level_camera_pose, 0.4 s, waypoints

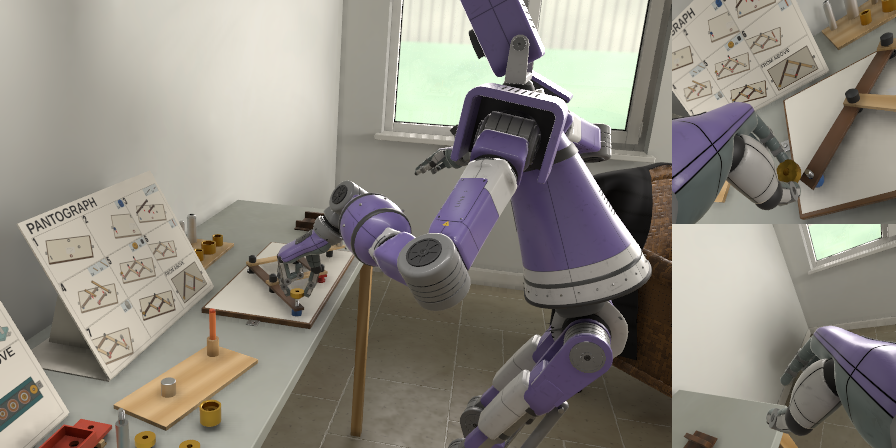R 271 421 1896, -81 58 12, 15 0 99, 19, tips 15 23 124, 15 71 126, 7 44 74, -10 40 66. L -57 528 1202, 0 100 0, 100 0 -2, 13, tips 15 -26 124, 15 -65 125, 7 -44 63, -10 -42 56. Base. Camera 1422, 1 30 95, 100 -4 0
R568605724419558512515500599019t500500500i500500500m500500500r500500500 L486632550500600500600500498013t500500500i500500500m500500500r500500500 B500500500

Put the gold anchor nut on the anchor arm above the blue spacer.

Ri500501499m500500499 L486632552500600500600500498000t501485496i502513496r500500501
